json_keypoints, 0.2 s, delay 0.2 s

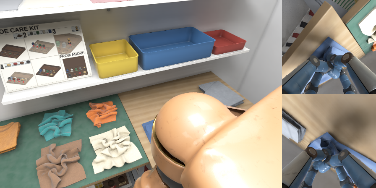R 499 -311 44, 69 0 -72, 1 100 0, 0, tips 0 -4 175, -20 0 142, -2 16 179, -42 0 179. L 400 85 41, 64 0 -77, 0 100 0, 0, tips 0 5 176, -20 0 142, -2 -15 179, -27 0 179. Base. Camera -88 411 920, 72 -27 -64, -35 -94 1
{"right": {"points": [415.6, -310.7, 130.5, 498.8, -321.1, 44.1, 498.9, -301.1, 44.1], "thumb": [0.0, -4.1, 175.5], "index": [-20.4, 0.0, 142.1], "middle": [-1.6, 15.5, 179.3], "ring": [-42.0, 0.0, 179.2]}, "left": {"points": [322.8, 84.7, 133.1, 400.1, 94.9, 41.4, 400.0, 74.7, 41.3], "thumb": [0.0, 5.2, 175.7], "index": [-20.5, 0.0, 142.1], "middle": [-1.6, -14.6, 178.6], "ring": [-27.5, 0.0, 178.9]}, "base": [0.0, 0.0, 0.000]}

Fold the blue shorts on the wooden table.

{"right": {"points": [415.0, -311.0, 129.3, 498.2, -321.6, 42.9, 498.3, -301.6, 42.9], "thumb": [0.0, 1.3, 172.1], "index": [-20.3, 0.0, 142.3], "middle": [0.2, 1.6, 171.4], "ring": [-41.8, 0.0, 179.2]}, "left": {"points": [322.2, 86.4, 132.6, 399.4, 96.7, 40.8, 399.3, 76.7, 40.7], "thumb": [0.0, -1.3, 171.6], "index": [-20.6, 0.0, 142.1], "middle": [0.2, -2.0, 171.6], "ring": [-27.6, 0.0, 178.7]}}
